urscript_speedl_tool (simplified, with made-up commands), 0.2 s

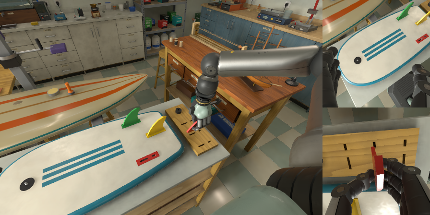R 166 554 471, 0 100 5, 45 4 -89, 1, tips 0 -9 144, 23 9 146, 0 9 146, -23 9 146. L -396 283 140, 6 78 62, 98 5 -17, 126, tips 0 76 145, 23 -74 147, 0 -74 147, -23 -74 147. Base. Head -27 43. Camera 652, 0 69 72, 100 0 0

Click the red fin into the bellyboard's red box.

right: speedl(in_tool([-0.191, 0.033, -0.108, 0.72, 0.16, 0.01]), a=5)
right: rq_move(255)
right: set_thumb([0.000, 0.000, 0.000])
right: set_index([0.000, 0.000, 0.000])
right: set_middle([0.000, 0.000, 0.000])
right: set_ring([0.000, 0.000, 0.000])
left: speedl(in_tool([-0.001, 0.002, -0.003, 0.00, 0.00, 0.00]), a=5)
left: rq_move(0)
left: set_thumb([0.000, 0.000, 0.000])
left: set_index([0.000, 0.000, 0.000])
left: set_middle([0.000, 0.000, 0.000])
left: set_ring([0.000, 0.000, 0.000])
set_base([0.000, 0.000, 0.00])
set_head([0.00, 0.00])
